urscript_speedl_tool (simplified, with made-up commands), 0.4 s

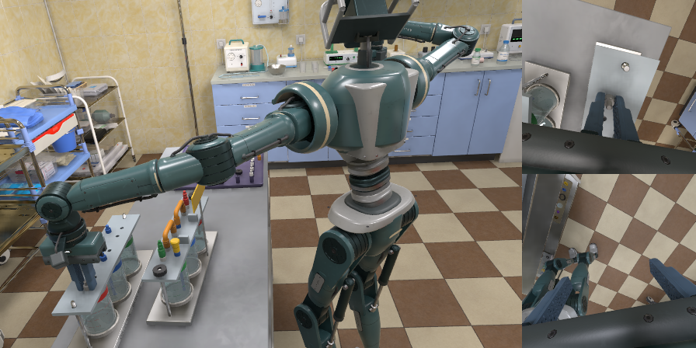R 408 392 1498, 0 100 0, 78 0 63, 110. L -408 571 627, 0 100 0, -100 0 0, 14. Base. Camera 731, -3 46 89, 100 5 0

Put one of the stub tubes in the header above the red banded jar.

right: speedl(in_tool([0.000, 0.000, 0.000, 0.00, 0.00, 0.00]), a=5)
right: rq_move(0)
left: speedl(in_tool([0.000, 0.000, 0.000, 0.00, 0.00, 0.00]), a=5)
left: rq_move(195)
set_base([0.000, 0.000, 0.000])
